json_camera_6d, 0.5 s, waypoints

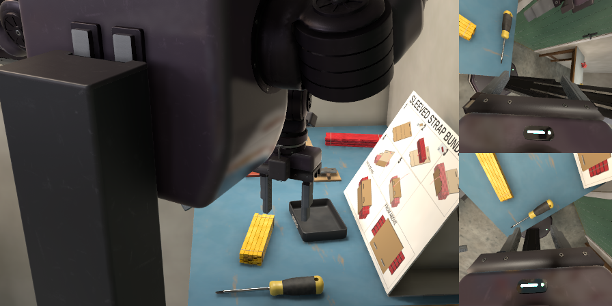R 101 101 1088, 3 92 40, 90 15 -42, 62. L -79 71 1085, 51 80 -31, 2 -38 -93, 110. Base. Camera 707, -2 -92 -40
{"right": {"position": [0.101, 0.101, 1.088], "rotation": [0.444, -0.365, 0.818, 0.896, 0.154, -0.417], "gripper": 0.062}, "left": {"position": [-0.079, 0.071, 1.085], "rotation": [0.859, -0.467, 0.209, 0.021, -0.375, -0.927], "gripper": 0.110}, "base": [0.000, 0.000, 0.000]}

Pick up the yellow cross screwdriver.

{"right": {"position": [0.117, 0.151, 1.106], "rotation": [0.970, -0.122, 0.212, 0.243, 0.379, -0.893], "gripper": 0.062}, "left": {"position": [-0.079, 0.071, 1.084], "rotation": [0.859, -0.467, 0.208, 0.021, -0.375, -0.927], "gripper": 0.110}, "base": [0.000, 0.000, 0.000]}
